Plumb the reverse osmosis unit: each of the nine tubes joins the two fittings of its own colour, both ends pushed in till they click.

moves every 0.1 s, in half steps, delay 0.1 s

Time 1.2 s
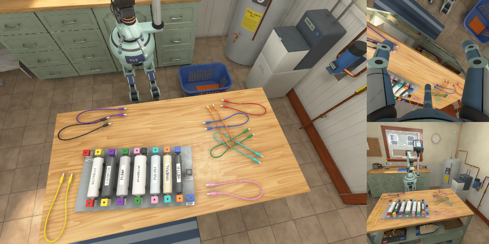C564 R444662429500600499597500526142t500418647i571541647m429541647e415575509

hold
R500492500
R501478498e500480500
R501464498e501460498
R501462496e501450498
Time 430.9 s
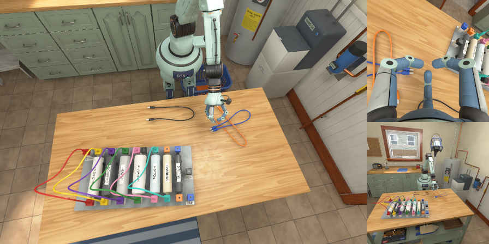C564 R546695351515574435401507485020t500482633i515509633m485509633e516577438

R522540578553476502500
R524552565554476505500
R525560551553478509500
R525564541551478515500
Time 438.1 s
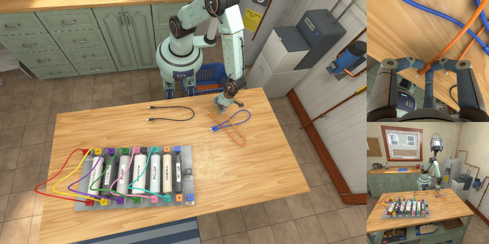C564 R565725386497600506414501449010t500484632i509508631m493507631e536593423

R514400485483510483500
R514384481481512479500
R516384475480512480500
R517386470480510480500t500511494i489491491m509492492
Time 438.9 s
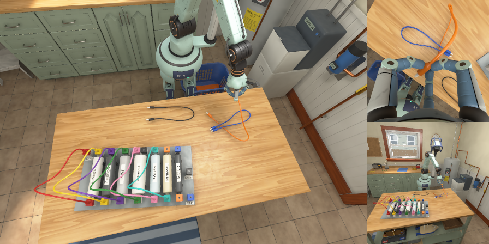C564 R573679373524594477409513461009t500484632i509509631m494508631e518573447

R518420446481510481500
R518422446481510481500
R519422444483510483500
R516420445483510483500
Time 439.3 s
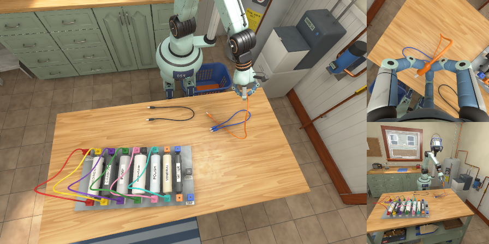C564 R577662361534587464409521465009t500484632i509509631m494508631e515571452

R515420446482508484500
R514418451482508484500
R514416454483510483500
R513416460483510483500
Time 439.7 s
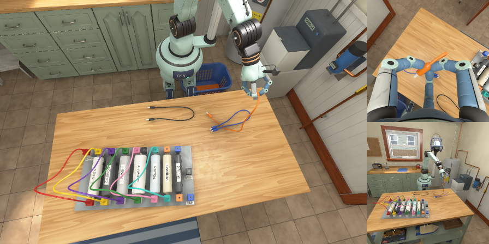C564 R580644350541577451409528468009t500485632i508509631m494508631e514571453

R511422466484508485500
R510428470485508486500
R509430472485508486500
R507430473485506486500
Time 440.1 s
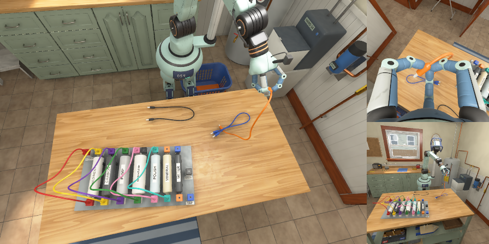C564 R583625341546565440411536471008t500485632i508509631m494508631e513570454

R505430476487506488500
R505430479487508488500
R505428479487508488500
R505428479485508486500
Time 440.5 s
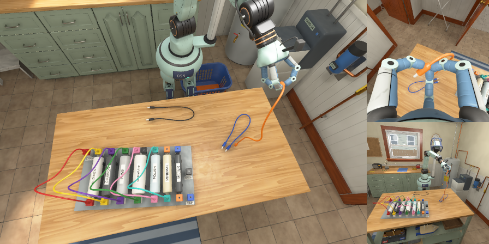C564 R584611337548556432413541472008t500485632i508509631m494508631e512570455

R505430479485506486500
R507430480487506488500
R505428479487508488500
R506438482487508488500
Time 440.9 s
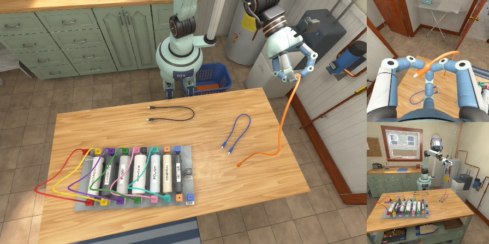C564 R586595332550544425416547472008t500485632i508509631m494508631e512570455

R504454488490504490500
R502472491495502494500
R499486494497502498500
R501494498
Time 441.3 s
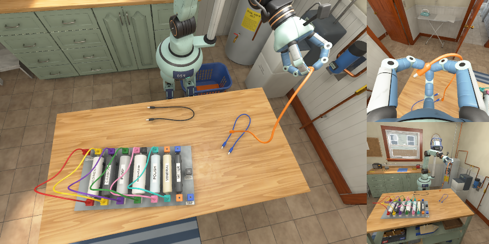C564 R586586329550537421418550472008t500484632i508509631m494508631e513570455

hold
hold
hold
hold
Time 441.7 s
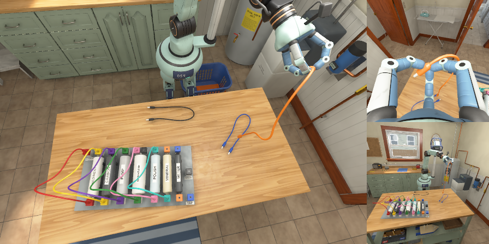C564 R587586329550536421418550472008t500484632i508509631m494508631e513570455

hold
R493500500
R463506503497506500500
R429514505496512499500
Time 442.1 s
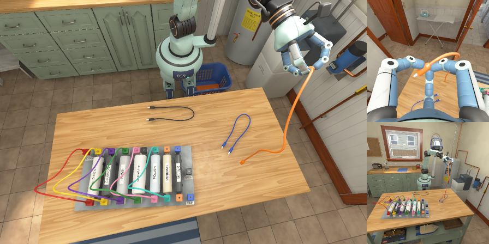C564 R583586329548536420418550473008t500485632i508509631m494508631e511569456

R397518508494518501500
R371522509493522502500
R361526509493524502500
R361528509492526504500
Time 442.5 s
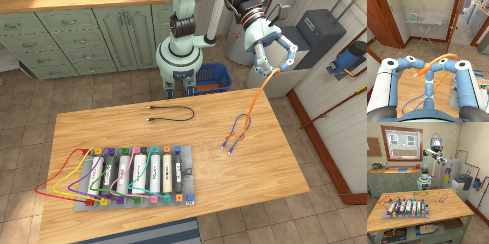C564 R561590330538532413415549481008t500484632i508509631m494508631e506567464

R362526508492528504500
R359526505492528504500
R354526506492530504500
R354526506491530506500
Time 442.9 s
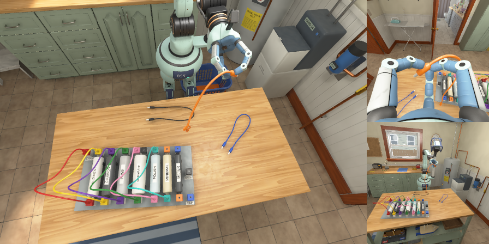C564 R532595332519527406412546495008t500484632i508509631m494508631e503566475

R354526506491530506500
R354528506492530507500
R354526506492530507500
R354526506492530507500
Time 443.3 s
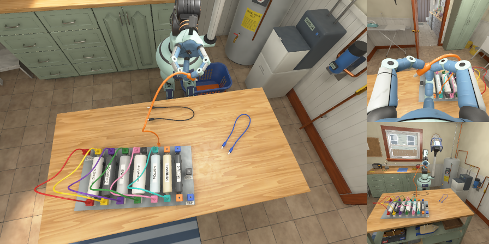C564 R497601333495520402411543513008t500484632i508509631m494508631e504566478

R356526506492530507500
R358526507491530508500
R355526507491530508500
R355526507492530507500
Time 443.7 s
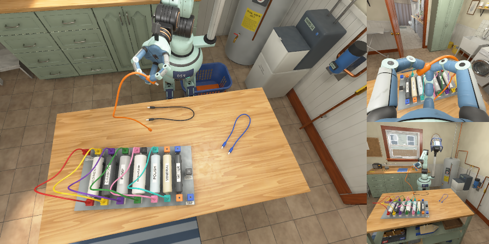C564 R467607334475513404413540529008t500484632i508509631m494508631e505566472

R356528506494528508500
R360532504494526508500
R377552498495524504500
R407574491496522499500
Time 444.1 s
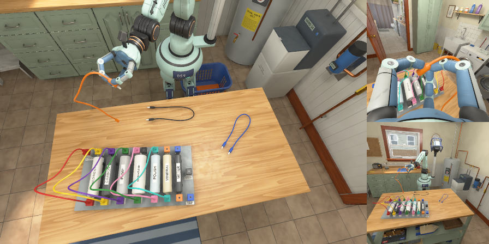C564 R441613335459508409417538541008t500484632i508509631m494508631e501567464

R466596482498522496500
R526604475498520493500
R563604472497520490500
R576600472497520490500
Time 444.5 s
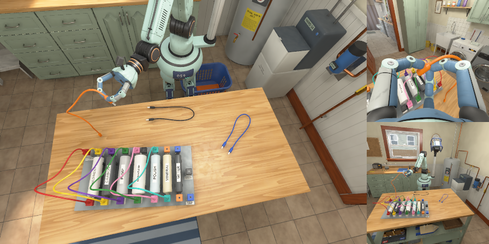C564 R437633331446508416426542552008t500485632i508509631m494508631e495572448

R579598471498520489500
R576598472498520489500
R577598473498520489500
R579596474499518492500
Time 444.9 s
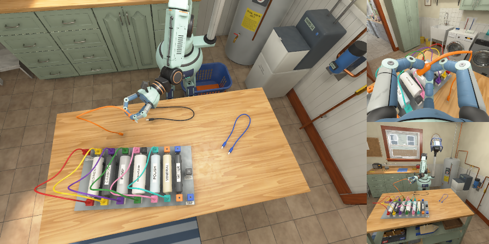C564 R453655326435512425438548562008t500485632i508509631m494508631e499579431

R578592478508512506500
R575586486519504524500t500513492i489489489m510490490
R576582492527498535500t500511494i491491492m507492493
R575578496530496540500
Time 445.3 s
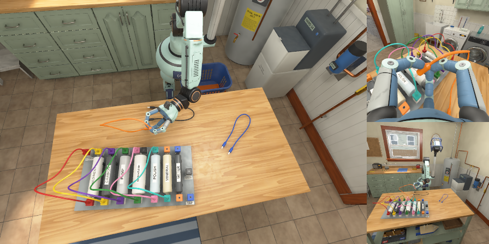C564 R472676322428511431437533571009t500484632i508509631m494508631e511596411

R576576499533496542500
R573574499533496542500
R552572494528498533500
R532574487523498527500
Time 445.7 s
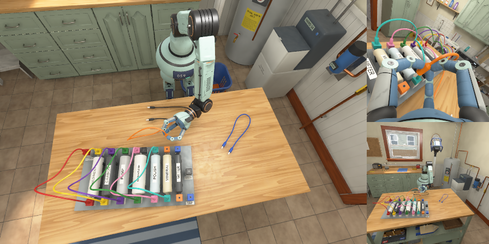C564 R486690322428506431431499573009t500484632i508509631m494508631e520607404

R502570477519498519500
R480562473515498514500
R475544477510500507500i490490491m509491492
R482528484506500505500t500513492i489489490m510490490
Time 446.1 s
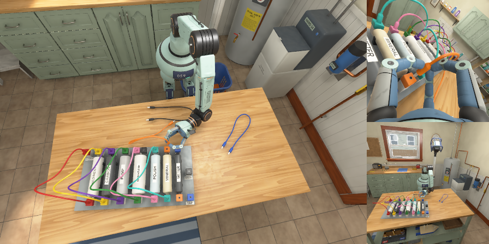C564 R485705317427504432433481571009t500484632i508509631m494508631e522623395

R490514493t500512493i490490491m509491491
R497506498502498501500t500511494i491491492m508491493
R498504499
hold
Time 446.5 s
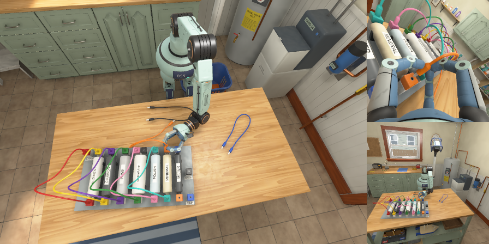C564 R484707315427504432432478570009t500484633i508509631m494508631e521625394

hold
hold
hold
hold
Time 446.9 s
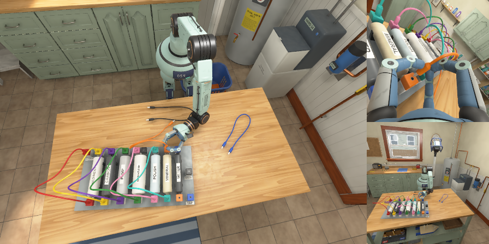C564 R483708315427505431432478570009t500484633i508509631m494508631e521625394

hold
hold
hold
hold
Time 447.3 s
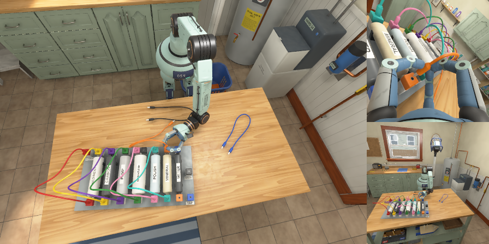C564 R483708315427505431432479570009t500484633i508509631m494508631e521625394

R504502501505502506500
R507504500509502512500
R506504499
R503502500
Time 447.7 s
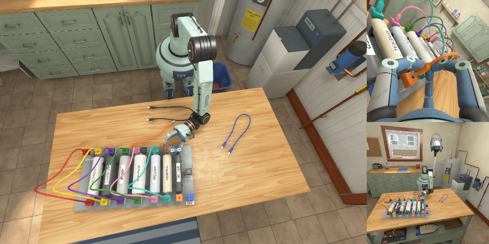C564 R484708316426504432434472570009t500484633i508509631m494508631e522627393

R500504500502500501500
R500506500
R496508499
R493508500
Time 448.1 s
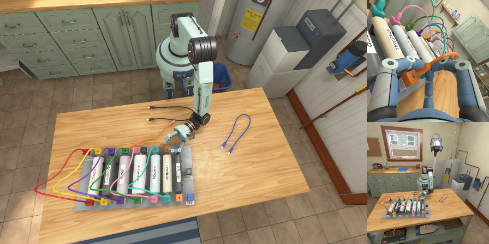C564 R484709315426504432434471570009t500484633i508509631m494508631e522628393

R496508499
R497508500
R500508500
R502508501
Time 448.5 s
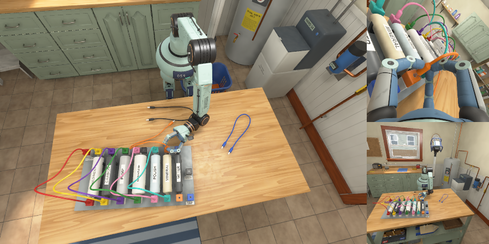C564 R483711315426504432434472570009t500484633i508509631m494508631e521629393

R503510500
R501512498t500513492i489489490m510490490
Rt500514491i487488488m511489489
Rt500515490i485487486m512488487
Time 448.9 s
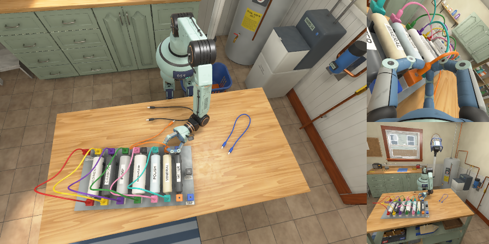C564 R484712315426503432434472570009t500484633i509509632m494508631e521630392

R502504501500500500500i486488487
hold
hold
hold
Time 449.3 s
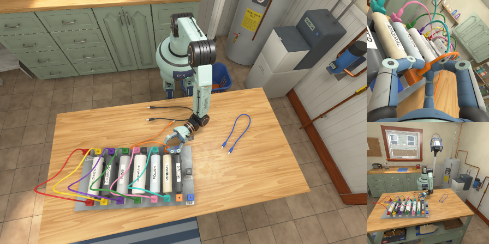C564 R484713315426503432434472570009t500484633i508509631m494508631e522631392

hold
R502502501509500492500t500520485i480484478m519485479
R502502501516500482500t500523482i477483474m521483475
R502500501518500479500i477482474m522483474
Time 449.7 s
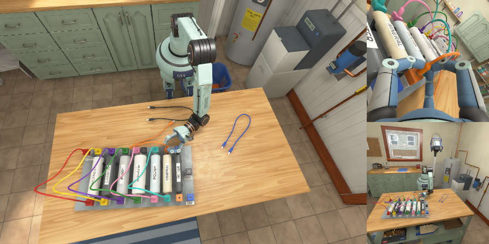C564 R484713315427509433433472569008t500485632i508509631m494508631e521629392

R503502502518500479500t500523482i476482473
R503508502512500487500
R504516505506500495500
R504522505
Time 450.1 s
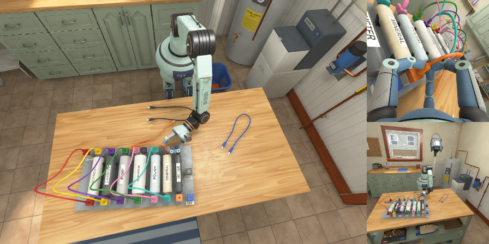C564 R483713315428523434431473567008t500485633i509509632m496508631e520622395

R505528504t500524481m521482472
R504534505
R501534506
R499536502
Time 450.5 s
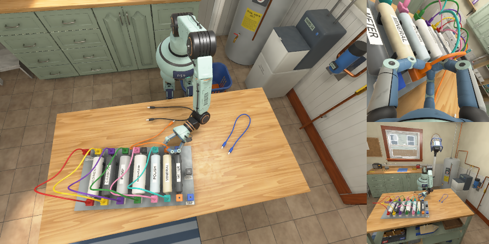C564 R484715315428523434430474567008t500486633i509510631m497509631e520623394

R499540502
hold
hold
R498530503
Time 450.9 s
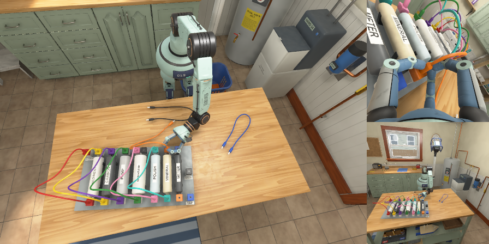C564 R484716315428522434430475567009t500486632i510510631m498510631e520624394

R498520503
R499510502
R499502502
R499502502
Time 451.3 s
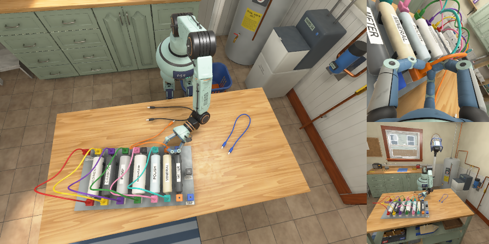C564 R484715315428524434430474567008t500486633i509510631m497509631e520623395

hold
hold
R499502502t500521483i477483476m519485476
R499498502t500512491i487489488m509491488
R500492503t500500498i501497499m495500499
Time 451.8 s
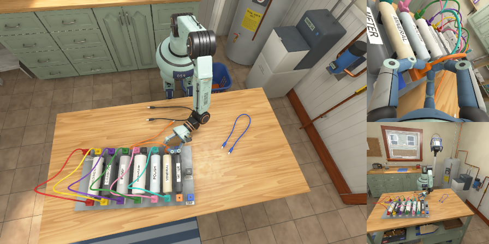C564 R484715315428524434430473566008t500486633i508510631m497509631e520622395

R500488503t500496500i507501501m490503501
R507492508i508501502m489502502
R516496515t500498499i510500502m489500502
R533494529i508499502m495498501
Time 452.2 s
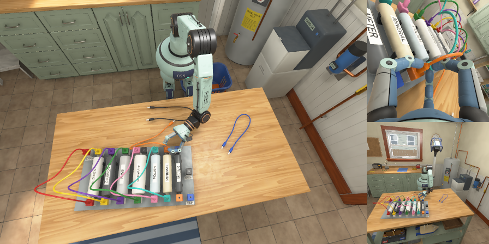C564 R485713316428524435430473566018t500482633i513510632m487511632e520621396

R548486543i506499501m499498500
R556476559t500501500i500499500
R553472569501500498500i497500500m501500500
R528484563505492484500
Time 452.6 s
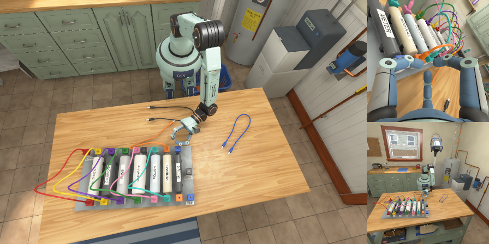C564 R495709327429524434430473566022t500482632i518509633m484509632e526616400

R500500550508486469500
R483508543511484456500
R478510536512486450500
R478510536515490449500
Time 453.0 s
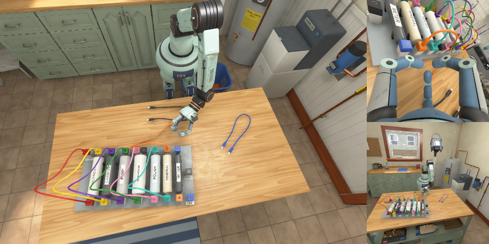C564 R495710338448548430417492556020t500482632i516509633m484509633e519598411

R478510536517494450500
R478510536521498448500
R477512538522500449500
R476512539527504453500
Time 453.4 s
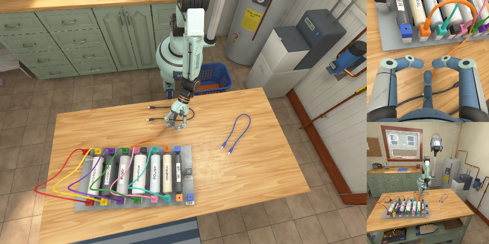C564 R492713345469570436416512554020t500482632i516509633m484509633e510589418

R476512539531506458500
R481510529527504470500
R489508519520502483500
R496506512515500486500
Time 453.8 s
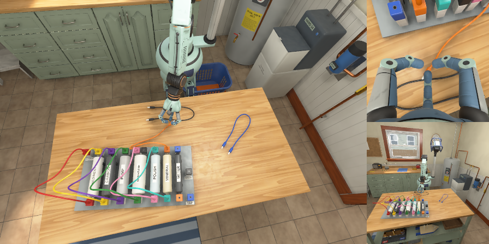C564 R487716352488587452423522560020t500482632i516509633m484509633e501584423

R493504512513502490500
R485506516514504491500
R485506516514502491500
R490508517520502483500
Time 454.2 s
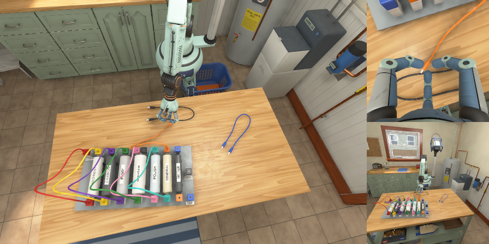C564 R485717356494592462426521563020t500482632i516509633m484509633e498584424

R485512526532502474500
R481514533542502474500
R475516537550502482500
R479512532546500492500
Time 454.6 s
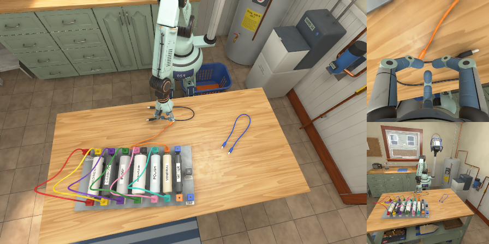C564 R482720362509599486430516569020t500482632i516509633m484509633e492587421

R485508521534500498500
R493504512520500500500
R497504508512498501500
hold
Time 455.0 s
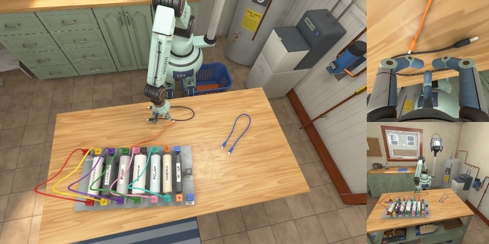C564 R479721367511599508430501571020t500482632i516509633m484509633e489592416

hold
R502500501
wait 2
R504502495t500498500i501501499m499501500
R523514475t500496500i503502499m497502500
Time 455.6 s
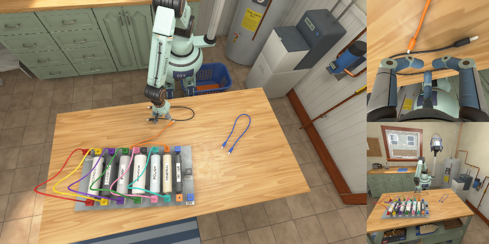C564 R479721367510599510429500571020t500482632i516509633m484509633e489592415

R541530458
R539542461502500501500i502501500
R525546476
R511532488
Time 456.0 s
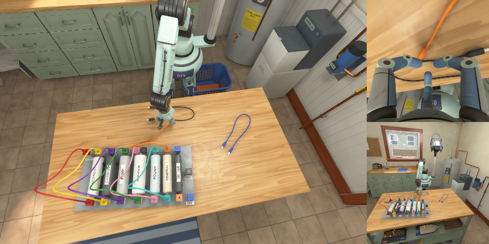C564 R487728360509599511429499571027t500478632i518511632m481511633e492600408

R504514495
R501502498
R500502500
hold
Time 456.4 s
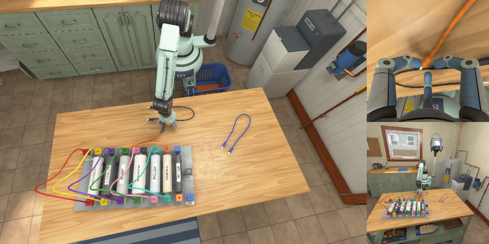C564 R488731359510599510429499571027t500478632i518511632m481511633e492601406

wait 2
R501502498497502500500
R502506497495502504500
R501508498495500504500
R500510500
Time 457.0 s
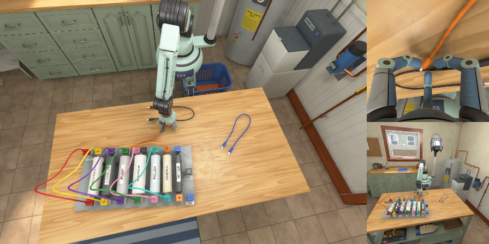C564 R488732359509599508430500571027t500478632i518511632m481511633e493601407

R500510500
R500510500
R500510500
R500508500
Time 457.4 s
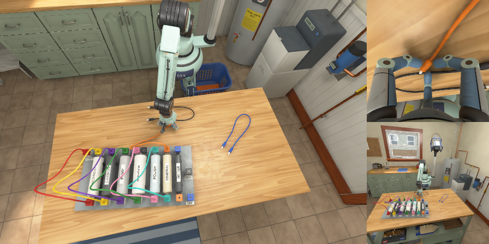C564 R488734359508599507430501571027t500478632i518511632m481511633e493602406

R500506500
R500506500
R500506500
R500500500
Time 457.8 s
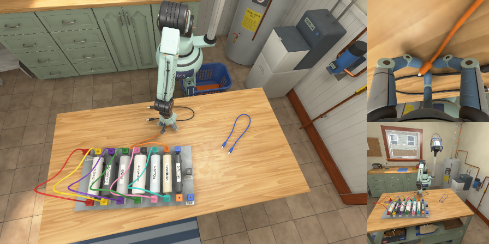C564 R488736359508599507430501571027t500478632i518511632m481511633e493603405

hold
Ri501500502
Ri501500501
hold
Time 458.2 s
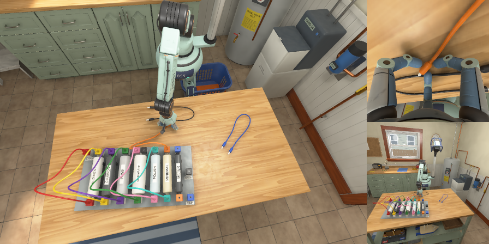C564 R488736359508599507430501571027t500478632i518511632m481511633e493603405

Ri501500501
Rt500505501i497498501m504497500
Ri496498500
Rt500505500i496497500m504497500
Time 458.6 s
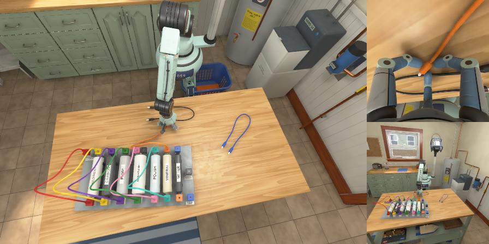C564 R488736359508599507430501571023t500481633i517510633m483510633e493603405

Rt500502500i496497500m505498500
Rt500500499i500499500m501500499
Rt500505497i493496496m507496495
Rt500511493i487492490m513492490
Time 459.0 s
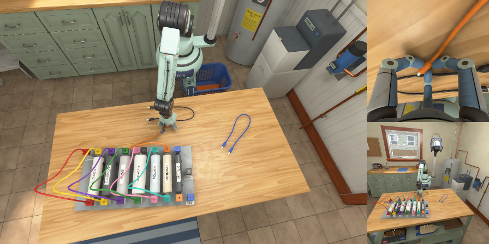C564 R488736359508599507430501571017t500482633i514508633m486509633e492603405

Rt500514491i483490486m517490487
Rt500510494i489492491m510492492
Rt500509495i491493494m507493494
R500502500
